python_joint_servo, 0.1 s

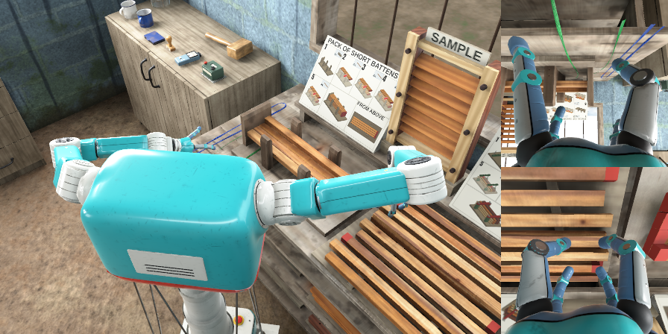R joints 29 113 -61 110 104 -54 5, 282 -577 962, 0 0 -100, 100 3 0, 56, tips 0 -35 123, 35 0 123, 0 35 123, -35 0 123. L joints 50 49 -68 112 31 -41 -2, 496 94 932, 56 -53 -64, 16 82 -54, 100, tips 0 57 123, 90 0 114, 0 -57 123, -90 0 114. Torso joints 512. Base. Camera -686 -356 2093, 69 16 -71, 16 -98 -6
right.servo_j([0.505, 1.977, -1.061, 1.926, 1.813, -0.946, 0.079])
right.gripper.move(0.056)
right.move_thumb(0.000, -0.035, 0.123)
right.move_index(0.035, 0.000, 0.123)
right.move_middle(0.000, 0.035, 0.123)
right.move_ring(-0.035, 0.000, 0.123)
left.servo_j([0.872, 0.859, -1.190, 1.950, 0.545, -0.716, -0.031])
left.gripper.move(0.100)
left.move_thumb(0.000, 0.057, 0.123)
left.move_index(0.090, 0.000, 0.114)
left.move_middle(0.000, -0.057, 0.123)
left.move_ring(-0.090, 0.000, 0.114)
torso.move(0.512)
base.move(0.000, 0.000, 0.000)

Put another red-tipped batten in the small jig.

right.servo_j([0.433, 2.039, -1.170, 1.835, 1.951, -0.815, -0.168])
right.move_index(0.035, 0.000, 0.122)
right.move_middle(0.000, 0.034, 0.123)
left.move_thumb(0.000, 0.056, 0.123)
left.move_index(0.094, 0.000, 0.110)
left.move_middle(0.000, -0.056, 0.123)
left.move_ring(-0.093, 0.000, 0.111)
